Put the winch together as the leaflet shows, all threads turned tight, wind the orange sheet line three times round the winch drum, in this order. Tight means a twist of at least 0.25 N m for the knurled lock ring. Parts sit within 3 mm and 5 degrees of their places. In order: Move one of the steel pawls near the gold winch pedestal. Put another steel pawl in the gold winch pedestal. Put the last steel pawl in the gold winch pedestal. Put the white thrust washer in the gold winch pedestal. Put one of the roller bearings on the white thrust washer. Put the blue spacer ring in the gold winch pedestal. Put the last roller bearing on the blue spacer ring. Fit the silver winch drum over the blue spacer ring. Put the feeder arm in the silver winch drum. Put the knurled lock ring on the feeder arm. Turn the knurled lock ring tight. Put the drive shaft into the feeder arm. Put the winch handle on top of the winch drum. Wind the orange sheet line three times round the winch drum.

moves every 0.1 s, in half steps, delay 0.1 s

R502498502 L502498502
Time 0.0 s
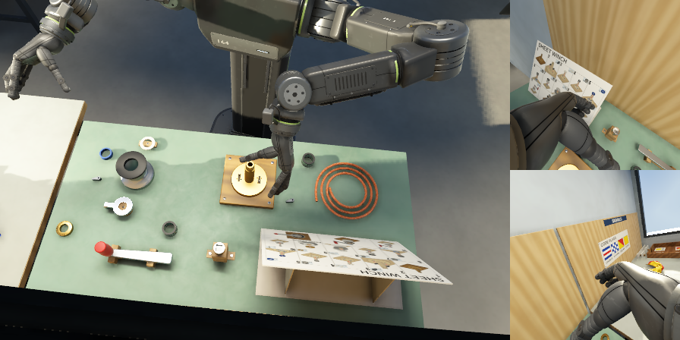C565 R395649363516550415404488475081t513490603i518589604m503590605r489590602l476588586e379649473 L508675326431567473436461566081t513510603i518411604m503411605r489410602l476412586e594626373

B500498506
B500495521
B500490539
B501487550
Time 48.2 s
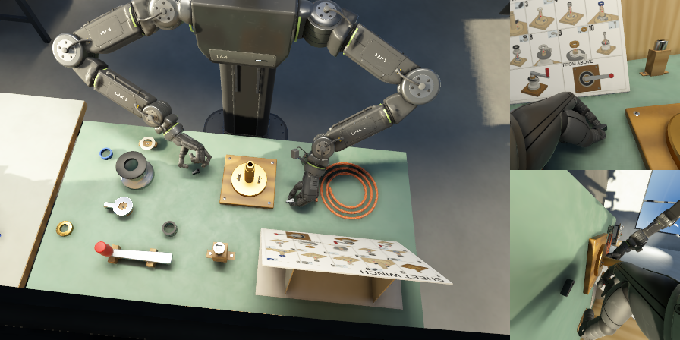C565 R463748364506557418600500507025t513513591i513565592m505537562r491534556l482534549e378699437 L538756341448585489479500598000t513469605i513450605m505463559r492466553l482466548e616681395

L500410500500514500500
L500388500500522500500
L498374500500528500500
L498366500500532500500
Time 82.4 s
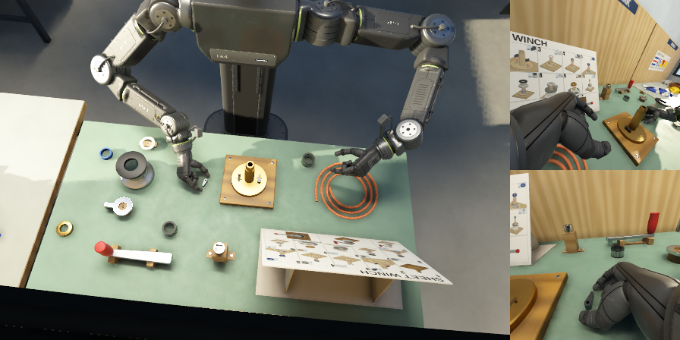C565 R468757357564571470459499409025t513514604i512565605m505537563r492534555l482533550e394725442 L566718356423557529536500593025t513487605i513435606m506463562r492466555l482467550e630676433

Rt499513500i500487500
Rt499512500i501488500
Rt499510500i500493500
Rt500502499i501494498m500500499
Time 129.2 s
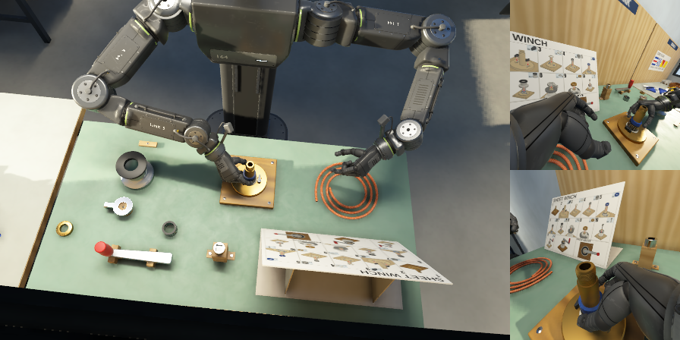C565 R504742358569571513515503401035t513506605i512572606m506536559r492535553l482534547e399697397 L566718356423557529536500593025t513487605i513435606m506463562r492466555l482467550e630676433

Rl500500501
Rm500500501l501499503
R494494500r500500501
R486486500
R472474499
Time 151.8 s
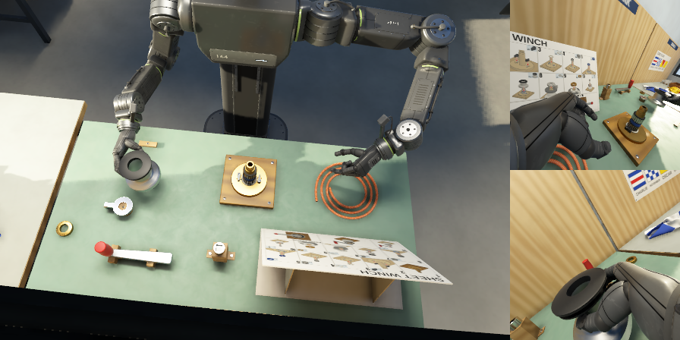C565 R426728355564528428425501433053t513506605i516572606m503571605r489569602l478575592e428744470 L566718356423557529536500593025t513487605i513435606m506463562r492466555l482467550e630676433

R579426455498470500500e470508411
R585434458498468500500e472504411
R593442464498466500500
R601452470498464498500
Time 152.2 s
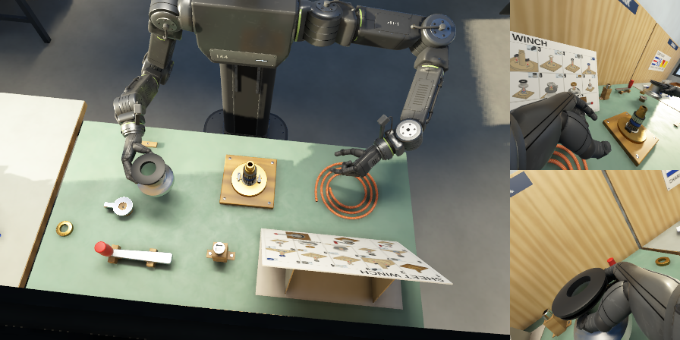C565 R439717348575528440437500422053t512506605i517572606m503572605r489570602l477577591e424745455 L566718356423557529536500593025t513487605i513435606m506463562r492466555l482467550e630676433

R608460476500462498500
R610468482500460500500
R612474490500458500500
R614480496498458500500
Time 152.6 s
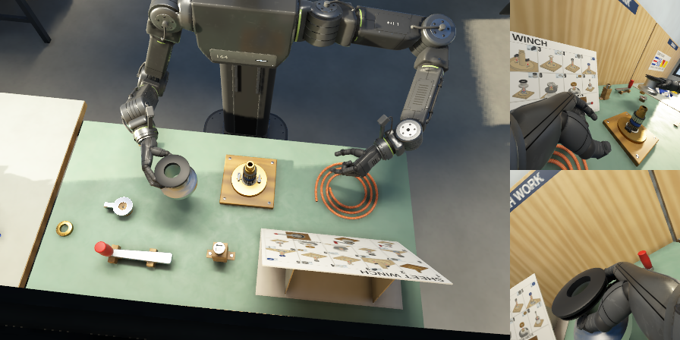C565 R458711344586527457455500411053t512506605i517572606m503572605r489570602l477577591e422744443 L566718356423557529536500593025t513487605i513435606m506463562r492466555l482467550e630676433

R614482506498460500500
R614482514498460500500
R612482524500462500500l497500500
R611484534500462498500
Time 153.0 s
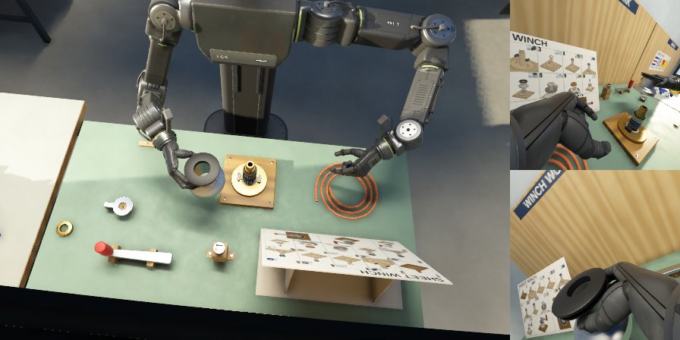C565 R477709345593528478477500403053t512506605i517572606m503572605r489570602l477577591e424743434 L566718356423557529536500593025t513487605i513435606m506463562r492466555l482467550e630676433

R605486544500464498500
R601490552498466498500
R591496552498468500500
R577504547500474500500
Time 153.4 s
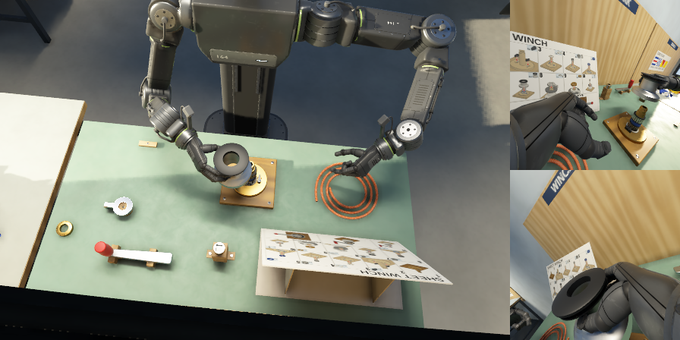C565 R494707352596527496496500400053t512506605i517572606m503572605r489570602l477576591e429744430 L566718356423557529536500593025t513487605i513435606m506463562r492466555l482467550e630676433

R551514533500482500500
R526520520500490498500
R508518510
R500512506
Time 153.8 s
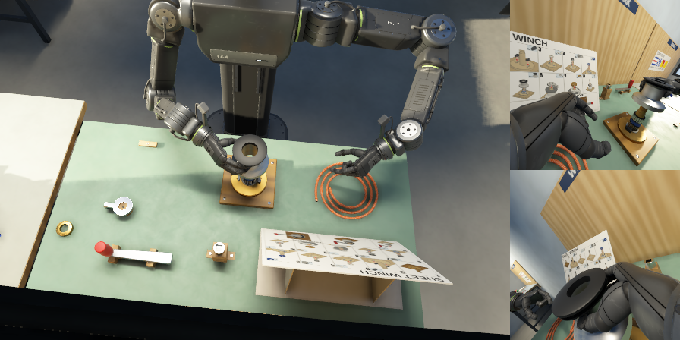C565 R503709357596528506506500400053t512506605i517572606m503572605r489570602l477577591e430744431 L566718356423557529536500593025t513487605i513435606m506463562r492466555l482467550e630676433

hold
hold
hold
R498498502t502537491i502481498m500489498r501496500l496501500
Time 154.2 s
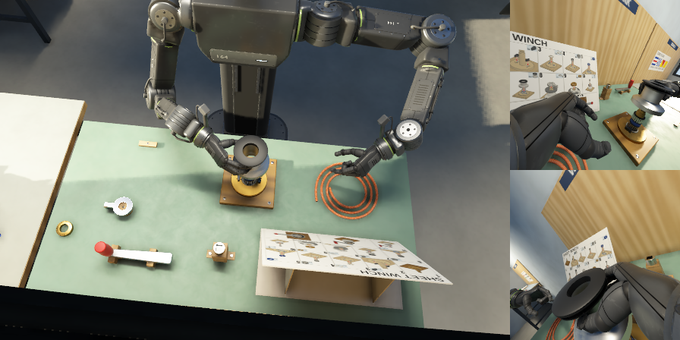C565 R503711357596527506507500400053t512506605i517572606m503572605r489570602l477577591e430745432 L566718356423557529536500593025t513487605i513435606m506463562r492466555l482467550e630676433

hold
hold
Rl496501500
hold
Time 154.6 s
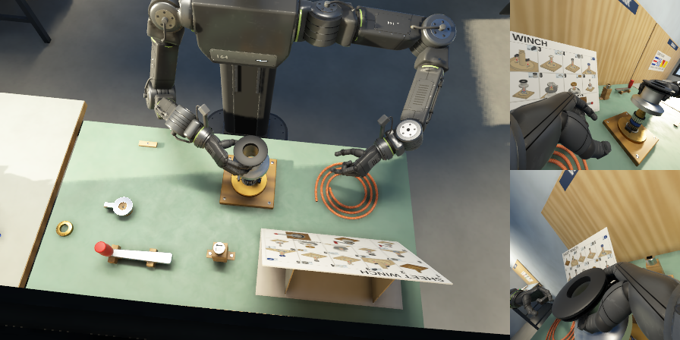C565 R503711357596527506507500400053t511506605i518572606m503572605r490570602l476579590e430745432 L566718356423557529536500593025t513487605i513435606m506463562r492466555l482467550e630676433

hold
R498496504t504536492r500496500l498501500
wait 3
R496496502500500504500
R496498502500500510500
R496502504500500510500t505536492i500481498l499500500
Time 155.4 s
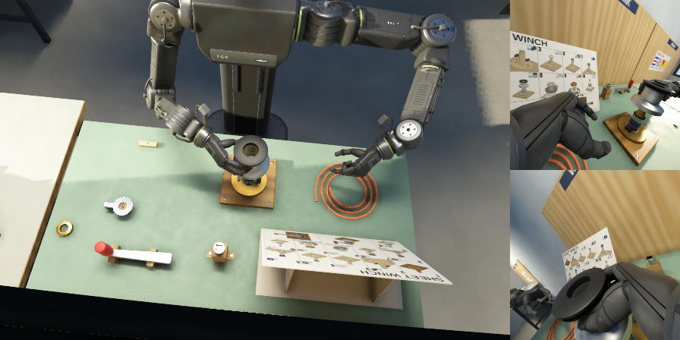C565 R503711357596528506506500400053t511506605i518572606m503572605r490570602l476580590e430744431 L566718356423557529536500593025t513487605i513435606m506463562r492466555l482467550e630676433

R498508504500500508500
R498514504
R498518504
R498524502
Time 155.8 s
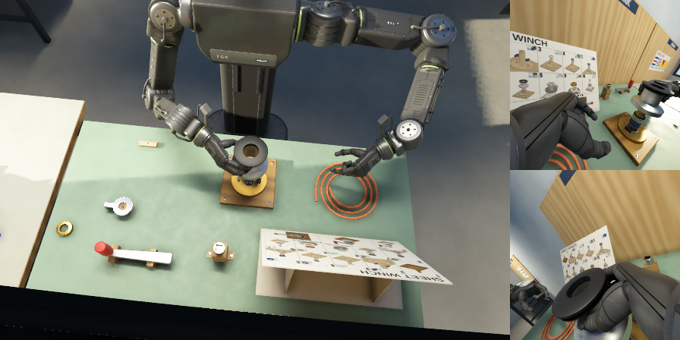C565 R503713358594532506506500400053t511506605i518572606m503572605r490570602l476580590e429744431 L566718356423557529536500593025t513487605i513435606m506463562r492466555l482467550e630676433

R498530502
R498536502
R498540502
R498544502
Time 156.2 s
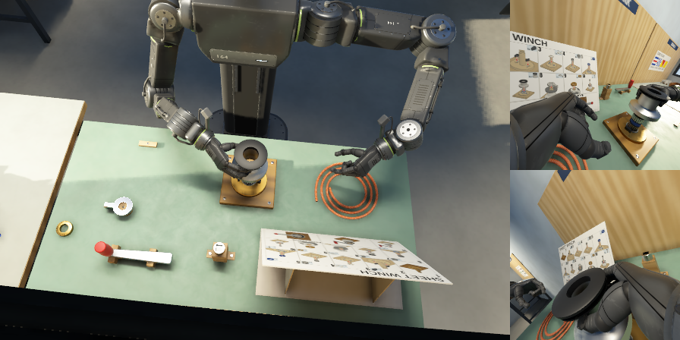C565 R503718358594532506507500400053t511506605i518572606m503572605r490570602l476580590e429745435 L566718356423557529536500593025t513487605i513435606m506463562r492466555l482467550e630676433

R498544502l500501500
R498544504
R498544504
R498544502l501499500
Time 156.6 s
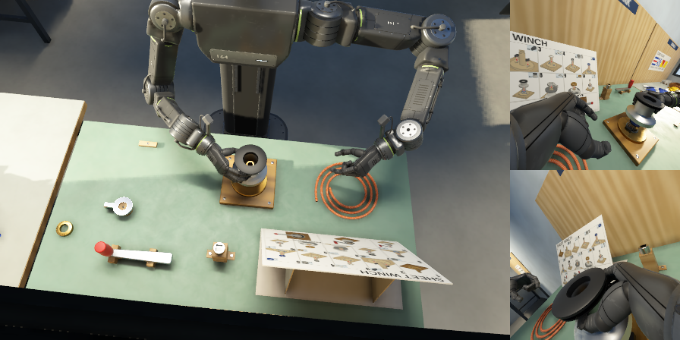C565 R503726358594532506506500400053t511506605i518572606m503572605r490570602l476581590e428745439 L566718356423557529536500593025t513487605i513435606m506463562r492466555l482467550e630676433

R498544502e502504518
R498544502t505536492l501492503e502504518
R498542502e502502516
R498538504
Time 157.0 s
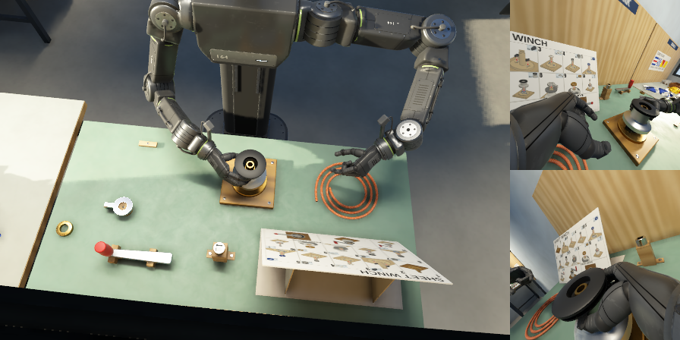C565 R503734357594532506507500400053t512506605i518572606m503572605r490570602l477578591e428746442 L566718356423557529536500593025t513487605i513435606m506463562r492466555l482467550e630676433

R498530504t504537491l499500500
R498518504l498500500
hold
R498500502
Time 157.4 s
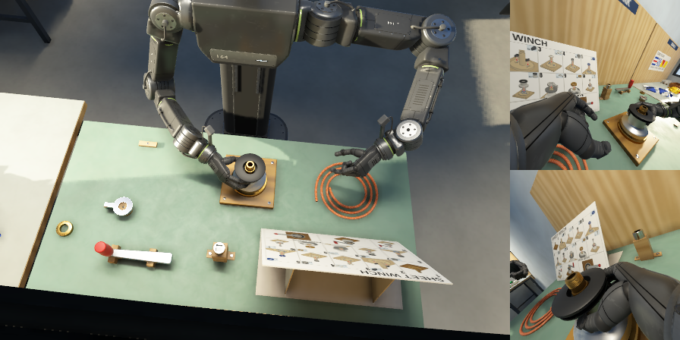C565 R503739358594532506506500400053t512506605i517572606m503572605r490570602l478576591e428746443 L566718356423557529536500593025t513487605i513435606m506463562r492466555l482467550e630676433

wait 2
R498498502t503528495i500485498m500492498r500497500
Rt501510500i500495500m500497500r500499500l499500500
Rt500499500i500501500m500501500r500501500l500501500
Rt500499500i500501500m500501500r500502500l500502499
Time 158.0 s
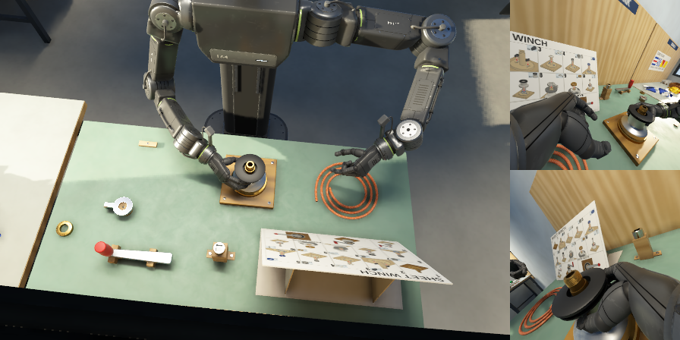C565 R503739357594533506506500400055t512505605i517572605m503572605r490570602l478576591e428746443 L566718356423557529536500593025t513487605i513435606m506463562r492466555l482467550e630676433

Rt501499500i500502500m500502500r500502500l500502499
Rt501499500i500503500m500503500r500503500l500503499
Rt501495499i500506500m500506500r500506500l499505498
Rt501490499i500508500m500510500r500511500l499507497
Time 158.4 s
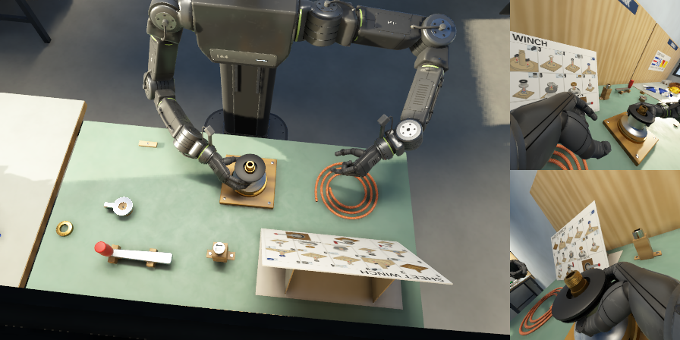C565 R503739358594532506506500400060t512503605i517575606m503575605r490573602l478579590e428746443 L566718356423557529536500593025t513487605i513435606m506463562r492466555l482467550e630676433

Rt500489499i500510499m500513500r500513500l499507496
Rm500508500r500509500l499506497
Rt500497500
Rl499501499
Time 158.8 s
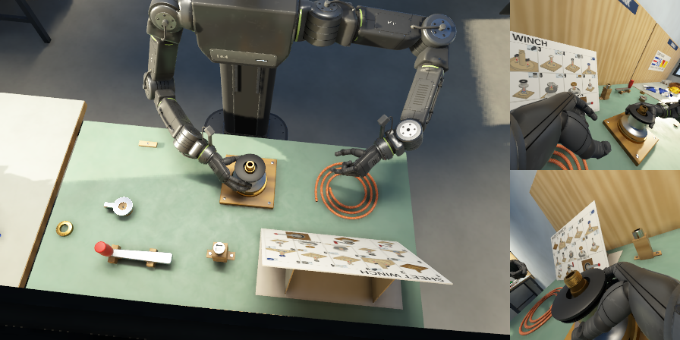C565 R503739358594532506506501400081t512491603i517586605m503587606r490586603l477585587e428746443 L566718356423557529536500593025t513487605i513435606m506463562r492466555l482467550e630676433

hold
hold
Rt500501500
hold
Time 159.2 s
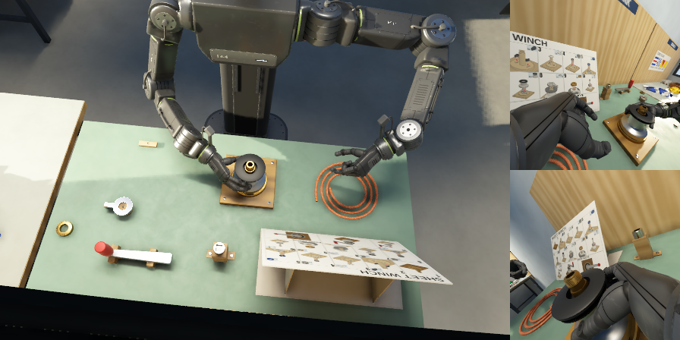C565 R503739358594532506506501400081t513492604i517586605m503587606r490587603l476586586e428746443 L566718356423557529536500593025t513487605i513435606m506463562r492466555l482467550e630676433

R496498502
R486498502
R470498501
R448500499
R428500497
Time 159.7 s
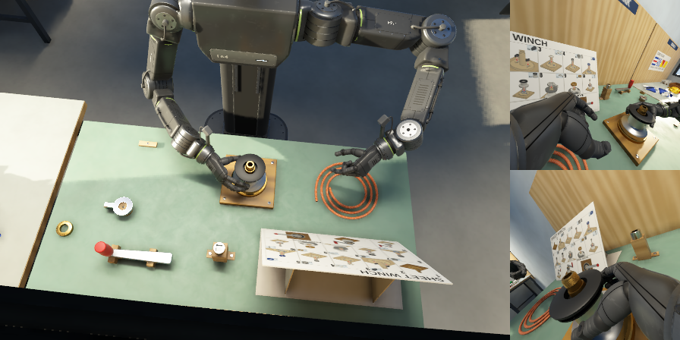C565 R499739357594533506506500400081t513492604i517586605m503587606r490587603l476586586e425745443 L566718356423557529536500593025t513487605i513435606m506463562r492466555l482467550e630676433

R414498496500500502500
R404498492
R390496486500502508500
R376496480500504514500
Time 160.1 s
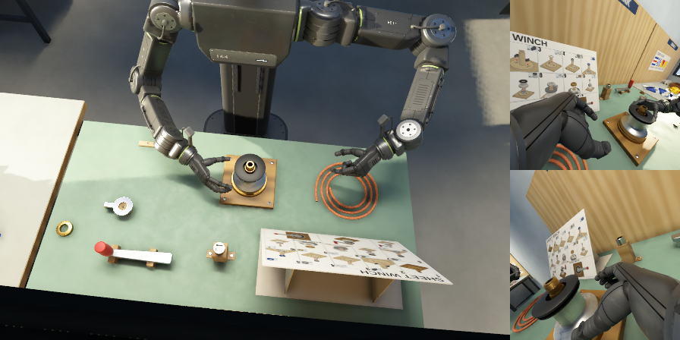C565 R484739356594534506506501400081t512492604i517586605m503587606r490587603l476586586e414741445 L566718356423557529536500593025t513487605i513435606m506463562r492466555l482467550e630676433

R366494477500506520500
R361494475500508522500e436458501
R361492475500508524500
R361492475500508524500
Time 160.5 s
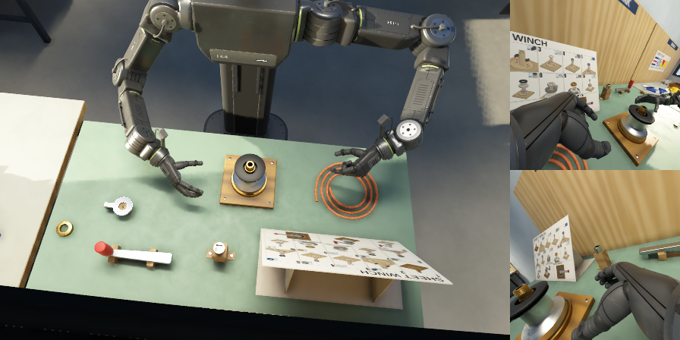C565 R462739352589545502502502400081t512492604i517586605m503587606r490587603l476586586e403734445 L566718356423557529536500593025t513487605i513435606m506463562r492466555l482467550e630676433

R361492475498508524500
R361494473498508524500
R361494473500508524500
R361494473500508524500
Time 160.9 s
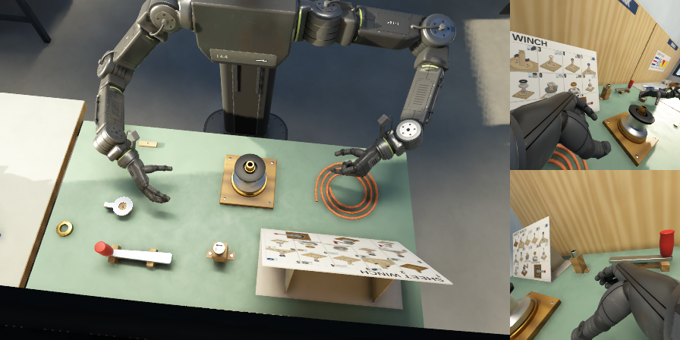C565 R439738347583556499497501400081t512492604i517586605m503587606r490587603l476586586e395726444 L566718356423557529536500593025t513487605i513435606m506463562r492466555l482467550e630676433

R361494475500508524500
R361494475500508524500
R363492475500508524500
R365494475500508524500
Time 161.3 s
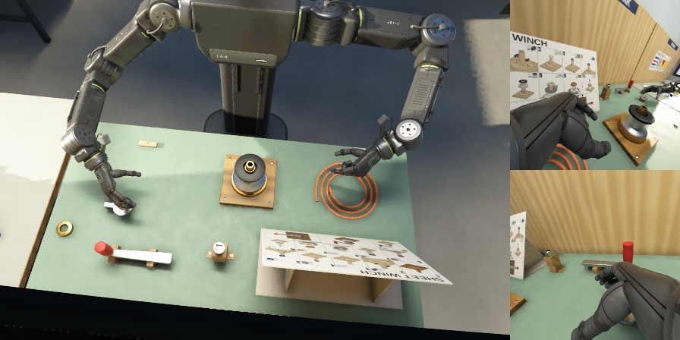C565 R416738342574567496493501400081t512492604i517586605m503587606r490587603l476586586e389720441 L565718356423557529536500593025t513487605i513435606m506463562r492466555l482467550e630676433

R373504474500508524500
R387514474500508522500
R430524479500506516500
R472528489
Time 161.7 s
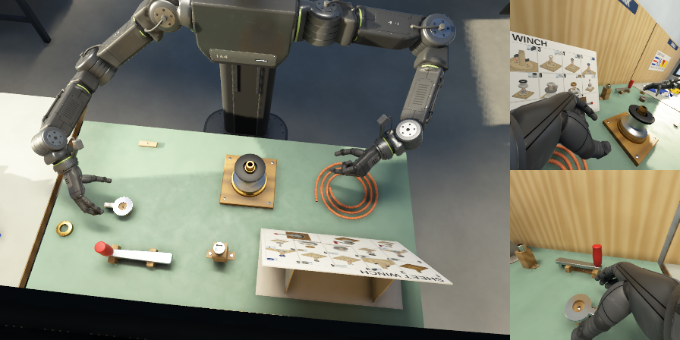C565 R397739338566575493489501401081t512492604i517586605m503587606r490587603l476586586e387715436 L565718356423557529536500593025t513487605i513435606m506463562r492466555l482467550e630676433

R502526494
R510520500
hold
hold
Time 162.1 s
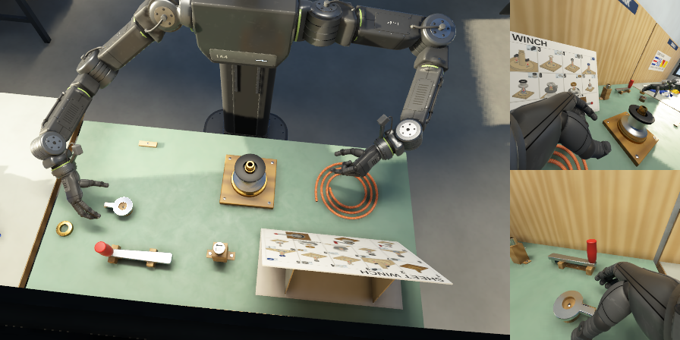C565 R397743337564576493488500401081t512492604i517586605m503587606r490587603l476586586e388717435 L565718356423557529536500593025t513487605i513435606m506463562r492466555l482467550e630676433

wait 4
R502498500
hold
hold
hold
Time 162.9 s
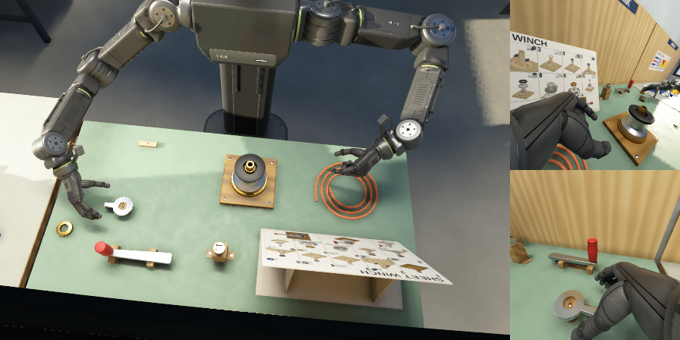C565 R397743337564576493488500401081t512492604i517586605m503587606r490587603l476586586e388717435 L565718356423557529536500593025t513487605i513435606m506463562r492466555l482467550e630676433

R500500502l501498502
Ri500501500m501494500r500499500
Rt500499500i498502500m501475495r500483499l501494503
Rt500498500i496502500m501456477r500460488l502472503
Rt500497499i496501499m501459463r502450463l505451486
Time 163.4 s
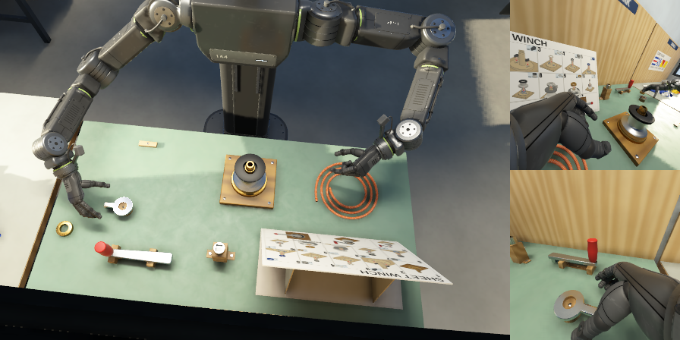C565 R397743337564576493488500401071t512491604i515589604m503561599r490568601l478576591e388717435 L565718356423557529536500593025t513487605i513435606m506463562r492466555l482467550e630676433

Rm502476467r502466456l505456466
Rt500499500r501487467l502477461
Rm500498494r500499486l501496476
Rm501499495r500500496l500500493
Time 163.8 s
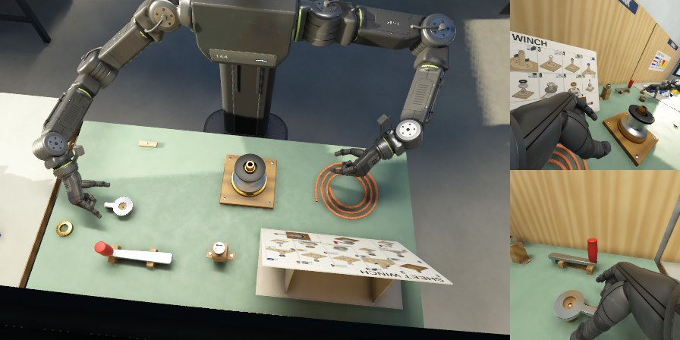C565 R397744337564576493488500401059t512489603i513585605m505537567r491534557l482532553e388717435 L565718356423557529536500593025t513487605i513435606m506463562r492466555l482467550e630676433

Rl501500498
R502500502t500503501i499498500m500500497r500500499l501501498
R514510500498500502500t500507501i500495500
R526522500t500508501i500496500
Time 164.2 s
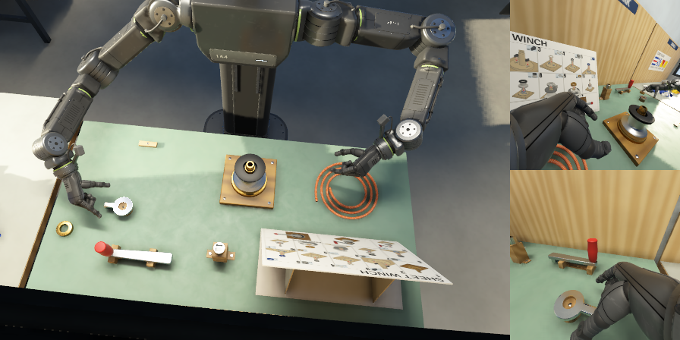C565 R398744336564576492488500401054t512492604i512581606m505537563r491534556l482533551e388717435 L565718356423557529536500593025t513487605i513435606m506463562r492466555l482467550e630676433

R540532497i500500499l500500499
R546538497t500503500i500503498
R540534497i500503498
R532528499t500503501i500506499
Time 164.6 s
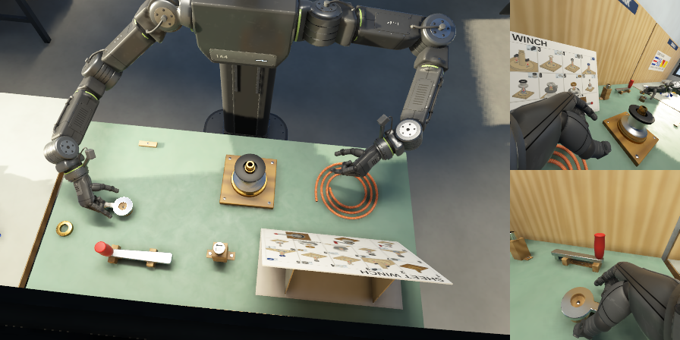C565 R404750336564577492488500401046t513498604i513577607m505537563r491533556l482533550e391720436 L565718356423557529536500593025t513487605i513435606m506463562r492466555l482467550e630676433

Rt500507501i500501500m500500498r500500499l500500499
R510508502t500499500i500503499m501500500r501500500l501500500
Ri500501499l501500500
Rt500496499i500502498m500500501l500500501
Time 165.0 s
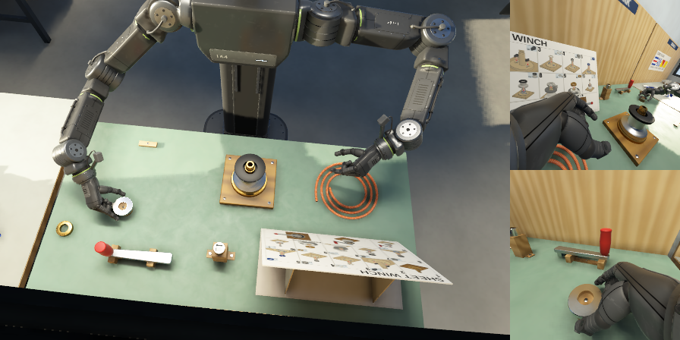C565 R407752336564577492488499401045t512500605i513578607m506537562r492533555l483533550e392722436 L565718356423557529536500593025t513487605i513435606m506463562r492466555l482467550e630676433

Ri500503498
Ri500503498r499500500
Ri500503498
Rt500506500i500508498
Rt500511500
Rt500512500
